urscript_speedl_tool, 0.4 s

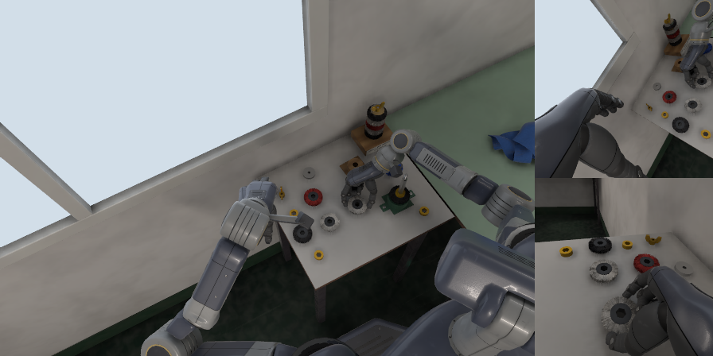R 135 1227 570, -7 87 -49, -99 0 14, 34, tips 15 13 125, 15 81 125, 7 44 67, -10 40 59, -21 40 53. L -94 908 407, 0 100 0, -7 0 -100, 96, tips 15 12 123, 21 -106 124, 4 -106 125, -13 -107 122, -28 -104 102. Base. Camera 1247, -10 87 48, 99 11 0

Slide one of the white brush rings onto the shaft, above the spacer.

speedl(in_tool([0.077, -0.018, -0.145, -0.18, 0.00, 0.32]), a=5) # right
rq_move(204) # right
set_thumb([0.000, 0.000, 0.000]) # right
set_index([0.000, 0.000, 0.000]) # right
set_middle([0.000, 0.000, -0.005]) # right
set_ring([0.000, 0.002, -0.003]) # right
set_little([-0.001, 0.003, -0.005]) # right
speedl(in_tool([0.000, 0.000, 0.000, 0.00, 0.00, 0.00]), a=5) # left
rq_move(0) # left
set_thumb([0.000, 0.000, 0.000]) # left
set_index([0.000, 0.000, 0.000]) # left
set_middle([0.000, 0.000, 0.000]) # left
set_ring([0.000, 0.000, 0.000]) # left
set_little([0.000, 0.000, 0.000]) # left
set_base([0.000, 0.000, 0.000])
